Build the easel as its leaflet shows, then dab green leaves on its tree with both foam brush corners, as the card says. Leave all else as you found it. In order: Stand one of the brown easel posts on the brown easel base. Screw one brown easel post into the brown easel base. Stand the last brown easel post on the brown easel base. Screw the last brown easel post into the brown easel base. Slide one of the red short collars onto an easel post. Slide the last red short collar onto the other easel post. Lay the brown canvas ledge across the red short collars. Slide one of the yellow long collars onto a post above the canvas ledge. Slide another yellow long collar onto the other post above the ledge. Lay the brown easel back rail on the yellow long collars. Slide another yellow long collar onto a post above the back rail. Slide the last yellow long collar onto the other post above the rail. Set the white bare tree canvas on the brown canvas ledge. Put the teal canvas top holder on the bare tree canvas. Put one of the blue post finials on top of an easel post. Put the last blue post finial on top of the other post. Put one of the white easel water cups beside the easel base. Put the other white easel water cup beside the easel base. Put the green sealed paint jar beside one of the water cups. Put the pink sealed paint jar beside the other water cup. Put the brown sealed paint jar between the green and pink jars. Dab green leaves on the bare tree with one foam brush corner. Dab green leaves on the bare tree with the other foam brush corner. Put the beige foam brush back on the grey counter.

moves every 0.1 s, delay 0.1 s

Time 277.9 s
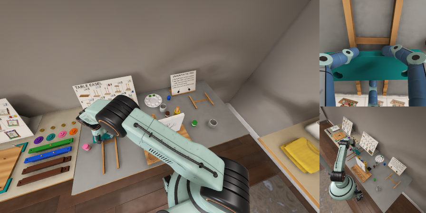C553 R406682323500600500401500516065t500463645i530510645m455527647e472570294 E483553

Rt500496500i501509501m510493499
Rt500498500i500503500m510495499
Rt500502499i496500499m513494498
R501498500t500507499i490497498m518491498
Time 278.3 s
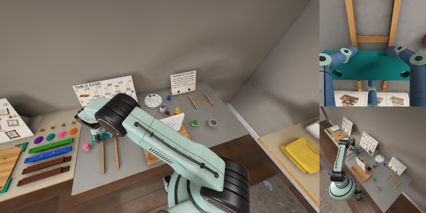C553 R406679323500600500401500516072t500458646i533517646m453526647e472568293 E483553

R505491501t500510498i486496496m522488496
R510482503
R519471505t500507498i488499497m519489497
R528463507t500503499i491502499m516490498
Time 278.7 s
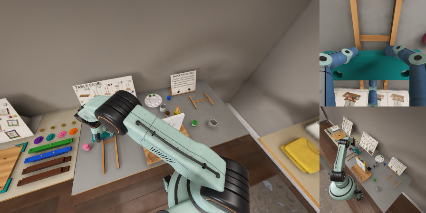C553 R408675323500600500401500516068t500461646i532513645m455526647e474564293 E483553

R535457509t500501500i494504500m514491499
R539454510499500499500i495505500m513492499
R542452510t500501500i495506500m512492499
R543453509
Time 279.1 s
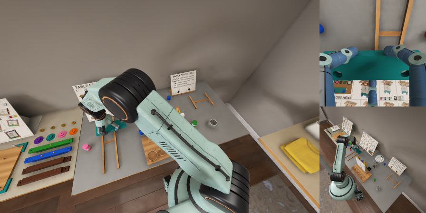C553 R423657327499600500401499516069t500460646i532514645m454526647e486545294 E483553

R544454508t500501500
R544454507500500498500
R545454507
R546456506
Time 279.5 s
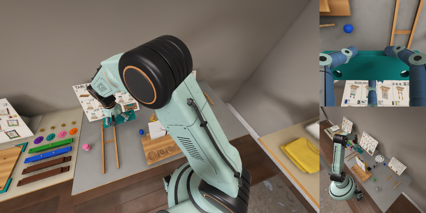C553 R442637331500600500401500516069t500460646i532515646m453526647e503528291 E483553

R549459505
R552464504
R555469503500500498500
R558472502
